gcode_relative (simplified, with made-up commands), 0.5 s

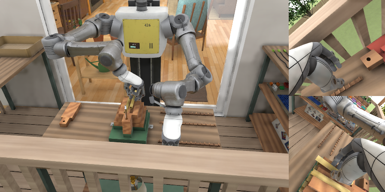R 585 8 979, -3 -11 -99, 1 99 -11, 9, tips 17 39 133, 25 64 135, 6 64 135, -11 46 62. L 815 170 900, -10 0 -99, -99 3 10, 28, tips 15 -29 134, 26 -72 136, 7 -73 136, -11 -43 71. Base. Camera 1417 153 1574, -81 -9 -57, -9 100 -3

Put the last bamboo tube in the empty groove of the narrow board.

T1 G91 G1 X11.0 Y-0.3 Z-14.2 A-0.1 B-1.9 C1.5 S9.1
T1 M100 (thumb) 0.9 -5.6 1.1
T1 M100 (index) 0.0 3.1 0.6
T1 M100 (middle) 0.1 3.2 1.6
T2 G91 G1 X0.0 Y0.0 Z0.0 A0.0 B0.0 C0.0 S27.7
